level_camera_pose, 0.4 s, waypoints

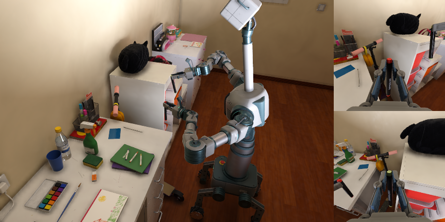R 74 767 1502, -96 29 1, 0 0 100, 14. L 31 855 1283, -67 8 74, 74 -1 67, 14. Base. Camera 1053, 2 58 82, 100 -4 0
R519692625404529501500500600014 L508714571433508574574499567014 B500500500

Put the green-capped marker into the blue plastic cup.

R518692625404529500500500600009 L508714571433508574574499567009 B501613501
